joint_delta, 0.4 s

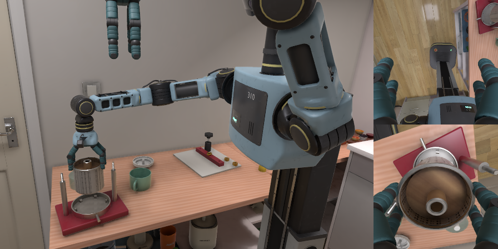R joints 72 37 -73 63 75 -88 30, 587 -278 1018, -1 1 -100, 100 -9 -1, 93, tips 19 -55 132, 19 55 132, -19 55 132, -19 -55 132. L joints 154 10 -133 58 -27 108 -57, 458 122 1456, 0 0 -100, 0 -100 0, 112, tips 19 66 131, 19 -66 131, -19 -66 131, -19 66 131. Torso joints 834. Base. Camera 472 667 1490, -25 -91 -32, -97 24 5

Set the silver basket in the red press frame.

R448465473434484584593485t499527501i502458498m502458498r502542498 L502501500502500500501500 B500500500
